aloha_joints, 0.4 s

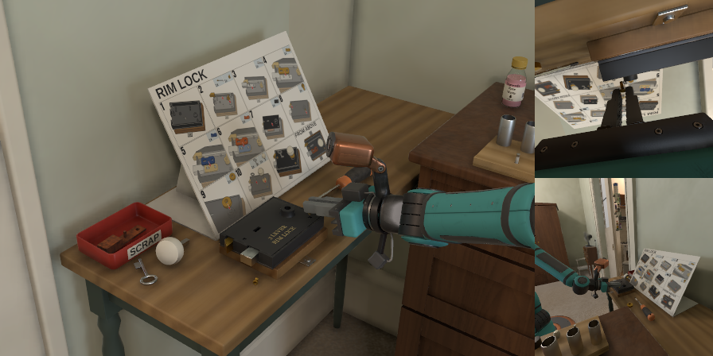R joints 12 -6 128 105 42 -123, 711 9 77, 84 48 -26, -50 87 0, 8. Base. Camera -200 497 725, 79 -35 -50, -40 -92 1
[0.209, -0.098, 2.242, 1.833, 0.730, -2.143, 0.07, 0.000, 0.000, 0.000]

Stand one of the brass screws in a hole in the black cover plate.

[0.209, -0.091, 2.252, 1.851, 0.735, -2.169, 0.00, 0.000, 0.000, 0.000]
